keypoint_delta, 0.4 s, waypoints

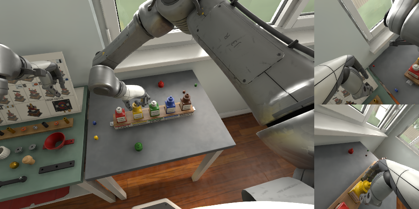R -91 547 435, -1 100 0, 88 1 47, 42, tips 14 21 134, 26 80 135, 7 79 135, -11 44 71. L -356 407 398, 0 100 0, 2 0 -100, 13, tips 15 -30 134, 16 -71 135, 7 -47 80, -11 -44 71. Base. Head -13 51. Camera 657, 0 78 63, 100 0 0

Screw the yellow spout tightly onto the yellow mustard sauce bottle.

R500499500539501474461500525t500504500i500497500m500497500r500500500 L500500500501500496501500505t500500500i501501500m500500500r500500499 B500500500
